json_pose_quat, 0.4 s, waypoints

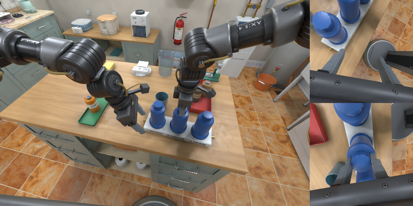R 498 -78 179, 0 0 -100, -99 12 0, 40. L 408 80 201, 5 -42 -91, -99 -13 0, 74. Base. Head 5 49. Camera 128 8 636, 65 6 -75, 9 -100 0
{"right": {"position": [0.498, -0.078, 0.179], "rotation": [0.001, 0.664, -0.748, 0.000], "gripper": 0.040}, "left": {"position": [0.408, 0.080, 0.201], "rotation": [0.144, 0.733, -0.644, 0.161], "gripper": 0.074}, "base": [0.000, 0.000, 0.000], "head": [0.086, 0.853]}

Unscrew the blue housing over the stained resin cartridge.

{"right": {"position": [0.497, -0.078, 0.178], "rotation": [0.003, 0.204, -0.979, 0.003], "gripper": 0.030}}
